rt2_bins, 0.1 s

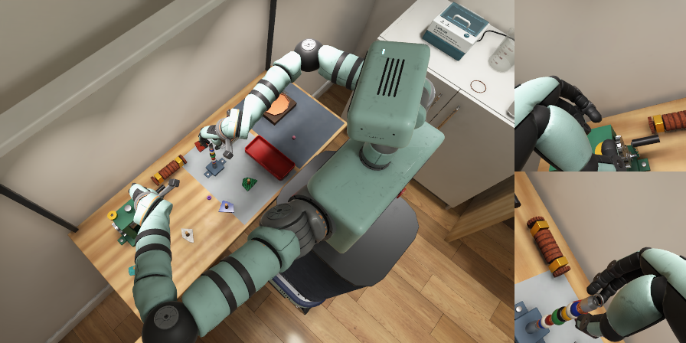R 427 139 996, 0 -1 -100, 94 35 -1, 22, tips 13 22 105, 20 57 106, 6 56 105. L 409 379 1053, 13 -35 -93, -93 -36 0, 14, tips 14 -21 90, 14 -58 92, 6 -36 62. Base. Camera -21 432 1970, 26 -31 -91, -71 -70 3

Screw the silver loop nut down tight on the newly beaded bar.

0 127 128 128 128 129 165 187 128 128 128 128 128 128 128 128 128 128 128 128 128 128 128 211 128 128 128 128 128 128 128 128 128 128 128 128
